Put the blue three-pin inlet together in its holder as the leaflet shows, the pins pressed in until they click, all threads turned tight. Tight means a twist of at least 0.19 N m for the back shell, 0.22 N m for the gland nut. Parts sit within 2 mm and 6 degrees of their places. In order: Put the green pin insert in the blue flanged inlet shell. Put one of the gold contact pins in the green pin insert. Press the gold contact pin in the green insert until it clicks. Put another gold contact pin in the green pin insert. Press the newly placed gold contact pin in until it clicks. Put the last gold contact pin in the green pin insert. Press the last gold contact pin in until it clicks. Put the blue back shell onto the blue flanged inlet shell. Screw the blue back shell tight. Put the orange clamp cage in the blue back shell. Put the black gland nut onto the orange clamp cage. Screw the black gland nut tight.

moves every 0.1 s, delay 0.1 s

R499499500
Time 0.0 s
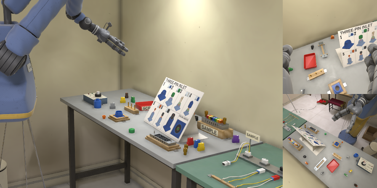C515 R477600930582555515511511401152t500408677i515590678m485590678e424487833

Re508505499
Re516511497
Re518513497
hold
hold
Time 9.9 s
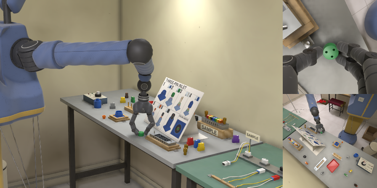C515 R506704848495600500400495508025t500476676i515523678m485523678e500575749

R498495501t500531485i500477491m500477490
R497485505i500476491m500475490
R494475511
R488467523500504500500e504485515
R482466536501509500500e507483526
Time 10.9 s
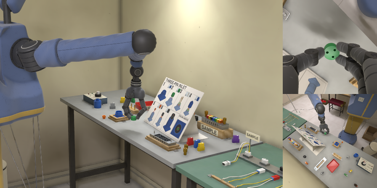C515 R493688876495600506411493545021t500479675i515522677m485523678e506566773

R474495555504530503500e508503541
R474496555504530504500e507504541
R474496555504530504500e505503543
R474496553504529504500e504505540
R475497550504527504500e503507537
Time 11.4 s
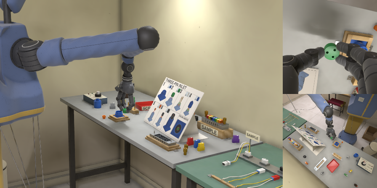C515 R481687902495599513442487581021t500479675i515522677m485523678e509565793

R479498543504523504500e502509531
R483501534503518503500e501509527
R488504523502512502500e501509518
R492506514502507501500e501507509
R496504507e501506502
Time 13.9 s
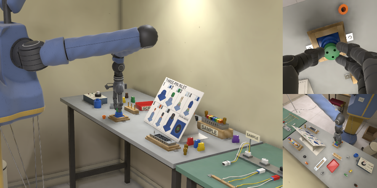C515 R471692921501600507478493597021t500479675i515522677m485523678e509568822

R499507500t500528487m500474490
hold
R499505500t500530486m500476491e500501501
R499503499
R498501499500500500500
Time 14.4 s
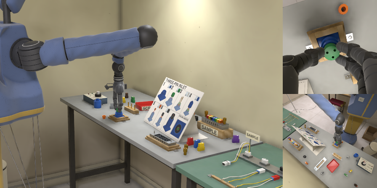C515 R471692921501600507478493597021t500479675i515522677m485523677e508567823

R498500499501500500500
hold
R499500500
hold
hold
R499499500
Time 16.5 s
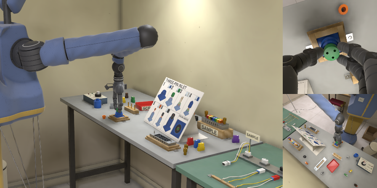C515 R471693921500600508478492597028t500475676i515526678m485527678e509568822

R499495501m500502500
R499492500
R498490500499499500500
R498487502495500500500
R498485504492500500500
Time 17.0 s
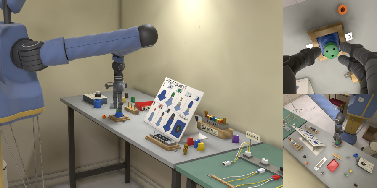C515 R471690921500600507478493597037t500470677i515529678m485530678e508565823

R497488504493500500500
R498493501497500500500
R499496499
hold
hold
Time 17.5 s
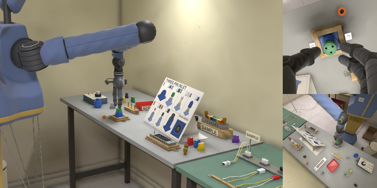C515 R471686922500600500478500598037t500470677i515529678m485530678e507562828

hold
hold
hold
R499499499
hold
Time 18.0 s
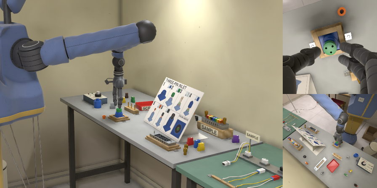C515 R471686922500600500478500598037t500470677i515529678m485530678e507562828

hold
hold
Rt500505500i500495500m500495500
hold
Rt500505500m500495500
Rt500505500i500495500m500495500
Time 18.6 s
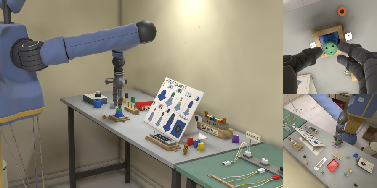C515 R471686922500600500478500598028t500474677i515525678m485525678e507562828

Rt500505500i500495500m500495500
Rt500505500m500495500
Rt500505500i500495500m500495500
Rt500505500i500495500m500495500
Rt500505500i500495500m500495500
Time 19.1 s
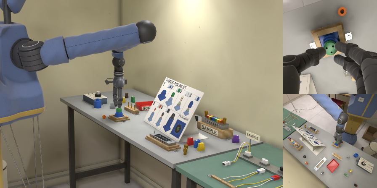C515 R471686922500600500478500598013t500482677i515518678m485518678e507562828

Rt500505500i500495500m500495500
Rt500505500i500495500m500495500
Rt500505500i500495500m500495500
Rt500505500i500495500m500495500
Rt500504500i500495500m500495500
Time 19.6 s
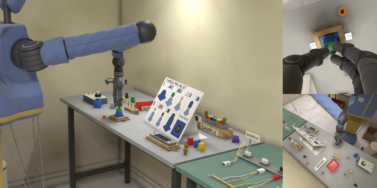C515 R471686922500600500478500598000t500489677i515511678m485512678e507562828

Rt500503499i500497499m500497499
Rt500513494i500490496m500490496
Rt500524487i500482491m500481491
Rt500526484i500479489m500479489
Rt500519489i500485492m500485492
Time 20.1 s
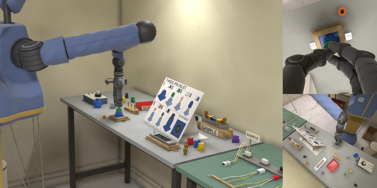C515 R471686922500600500478500598000t500497674i515505676m485505676e507562828

Rt500512494i500490496m500490496
R498500500t500506497i500495498m500495498
R498501500t500501499i500499500m500499500
R499501500t500497501i500502501m500502501
R499501500t500498500
R499504500
R499509500m500501500
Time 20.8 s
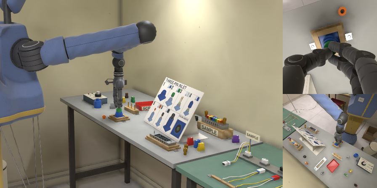C515 R471687922500600500478500598000t500494675i515507677m485507678e507563828

R499513500e501508503
R498515500
R499520499t500511495i500492497m500493497
R499524499t500523487i500484492m500484492
R499521499t500525486i500483491m500483492
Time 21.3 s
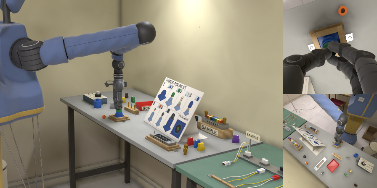C515 R471691922501600500478500598000t500495674i515505676m485505676e507565829

Rt500521489i500485493m500485493
Ri500485494
Rt500521489i500484493m500484493
Rt500522489i500483493m500483493
hold
Rt500523488i500482492m500482492
R499511498t500520489i500485493m500485493
R499500498t500506497i500496498m500496498
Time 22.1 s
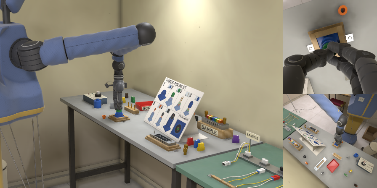C515 R471691923500600500478500598000t500497673i515504675m485504675e507566829

R499490498t500489502i500509502m500509502
R498483499t500483504i500514503m500514503e499489495
R497482499
hold
hold
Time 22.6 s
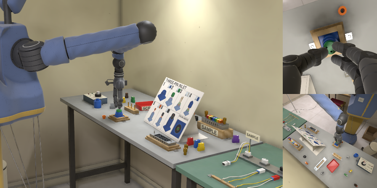C515 R471686922500600500478500598013t500482677i515517678m485517678e507562828

Rt500499500
hold
hold
R501490503
R505484509502500499500
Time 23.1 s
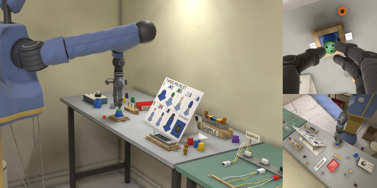C515 R471686922500600500478500598016t500480677i515518678m485518678e506561828

R514487520508499496500
R522497530514499493500e504506486
R528502535518499491500e505512484
R529504536519500490500e506517483
R527504534519500490500e506520484
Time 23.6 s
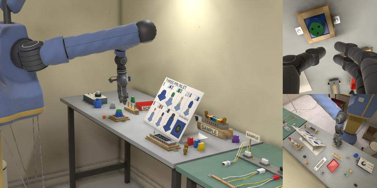C515 R481683936510598519476483596016t500480677i515518678m485518678e508564823

R524504532518499490500e506521484
R520504527515499492500
R517505522512500494500
R512505516509500495500
R506506510
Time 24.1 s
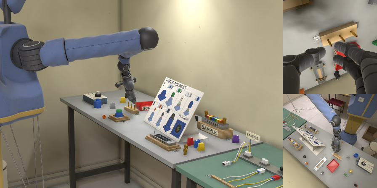C515 R493685950521589541472465590016t500480677i515518678m485518678e510571819

R502503504503500498500
hold
hold
hold
R500506503
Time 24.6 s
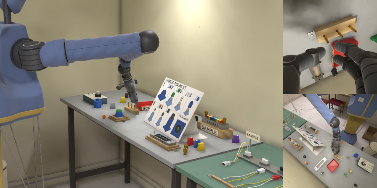C515 R495687952524586546471461588016t500480677i515518678m485518678e510574818

R502513505500499500500
R502517505e501512503
R502514504e501510502
R500511502e501509501
R499508501e500506502
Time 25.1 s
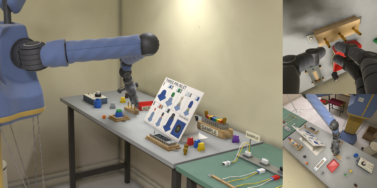C515 R496694954523586546471461587016t500480677i515518678m485518678e510578820

R499504501e500504500
hold
hold
hold
R498499500t500507499i500494498m500503499
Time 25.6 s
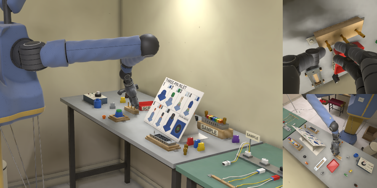C515 R496696954523586546471461587016t500480677i515518678m485518678e510579820

Ri500492497
Rt500507499m500503499
Rt500507499i500493497m500505500
Rt500506499i500493498m500505501
Rt500507498i500493497m500506501
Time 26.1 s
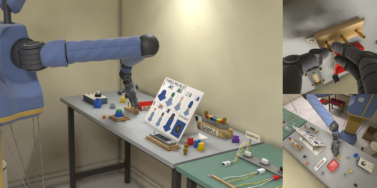C515 R496696954523586546471461587005t500489676i515510675m485523677e510579820

Rt500508497i500493496m500506500
Rt500509497i500493497m500505500
Rt500509496i500493497
hold
hold
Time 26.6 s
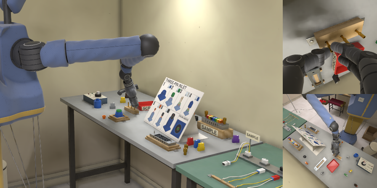C515 R496696954523586546471461587006t500492675i515511675m485530678e510579820

R499487500
R498475499
R493467491
R485469481500501500500e500484482
R476474468500502500500e500484476
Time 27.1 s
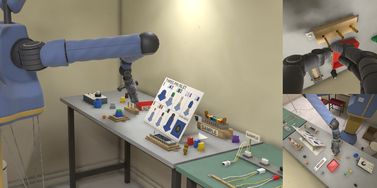C515 R494687952523586546471461587006t500492675i515511675m485530678e510573816

R469482458500503500500e500487473
R467488455499503500500e500491474
R468491457499503501500e500494476
R472495463e500497479
R477499470499502500500e500498486
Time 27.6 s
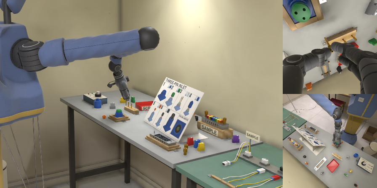C515 R480679931525585545475460588006t500492675i515511675m485530678e510567803

R484503479
R489504487
hold
hold
R499499500
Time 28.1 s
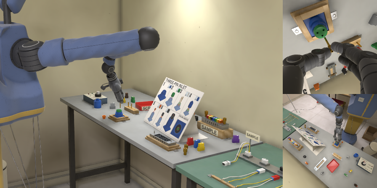C515 R474680923526586545476461589006t500492675i515511675m485530678e510568802

hold
hold
R498500500
R498502499
R497503498499500500500
R498502498
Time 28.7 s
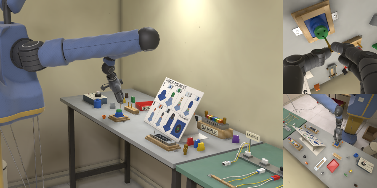C515 R474681922526586544476462589006t500492675i515511675m485530678e510568802

R499502500
hold
R500502501
R500502501
R499503500
